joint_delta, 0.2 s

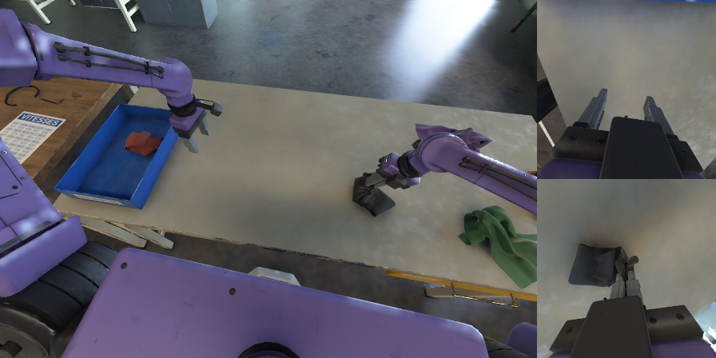R joints 103 67 62 112 -62 -68 -108, 480 -241 907, 9 30 -95, 23 92 31, 7. L joints 146 35 13 106 -31 -61 124, 489 312 967, -1 -1 -100, 99 -12 0, 66. Torso joints 767. Base. Head 12 60. Camera 115 13 1466, 49 10 -87, 20 -98 0

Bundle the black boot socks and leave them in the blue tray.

R465603501511525585384497 L500500500500499500500500 B500500500
